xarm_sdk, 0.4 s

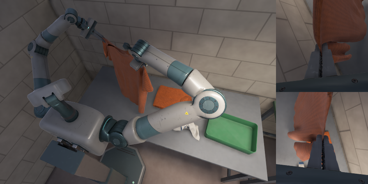R 479 -212 717, 48 23 -85, 83 -43 35, 3. L 649 124 717, 33 -47 -82, -80 32 -50, 3. Base. Camera -109 -467 1342, 51 27 -81, 34 -94 -10
right.set_servo_cartesian([479.1, -211.5, 716.8, 157.3, -23.3, 72.1])
right.set_gripper_position(17)
left.set_servo_cartesian([649.3, 124.2, 716.7, -148.5, -15.9, -121.1])
left.set_gripper_position(19)
base.move(0.0, 0.0, 0.0)

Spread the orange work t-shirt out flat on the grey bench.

right.set_servo_cartesian([443.9, -214.5, 707.0, 158.9, -22.3, 57.0])
right.set_gripper_position(0)
left.set_servo_cartesian([689.7, 70.1, 707.2, -146.1, -10.8, -130.8])
left.set_gripper_position(0)
base.move(-0.2, 0.0, 0.0)
